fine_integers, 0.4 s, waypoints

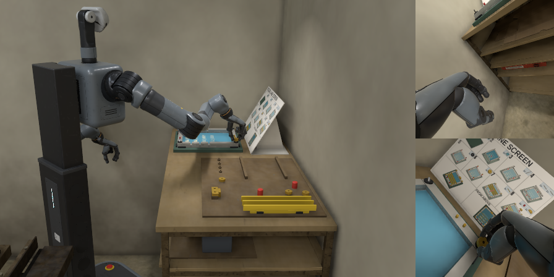R 680 -281 950, 1 1 -100, 88 -47 0, 18, tips 16 30 123, 25 65 124, 6 63 125, -14 43 56. L 290 261 788, 1 0 -100, -100 0 -1, 30, tips 17 -24 124, 26 -70 125, 6 -70 125, -13 -41 66. Base. Camera -865 -1546 1597, 69 65 -31, 69 -72 1
67982,-28114,95000,-26879,-16229,-145,1773,1632,2990,12314,2519,6535,12412,560,6292,12473,-1359,4316,5630,29016,26143,78765,-22185,22200,-69,2979,1651,-2370,12382,2562,-7007,12489,560,-6992,12486,-1314,-4059,6648,0,0,0

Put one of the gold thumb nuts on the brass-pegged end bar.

67918,-27874,94944,-26850,-16247,-135,1898,1637,2868,12321,2520,6637,12412,560,6391,12473,-1338,4229,5625,28955,26157,78779,-22127,22285,-36,2998,1657,-2351,12384,2544,-6921,12485,560,-6981,12440,-1336,-4071,6597,3,0,-5
